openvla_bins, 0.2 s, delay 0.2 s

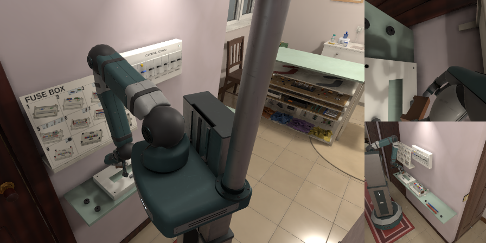R -305 209 1122, 15 41 90, -98 -5 19, 30, tips 14 15 124, 14 76 125, 6 45 63. Base. Camera 936, 3 -83 -56

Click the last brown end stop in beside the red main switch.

147 118 155 128 145 140 40 128 128 128 128 128 128 128 128 128 128 128 128
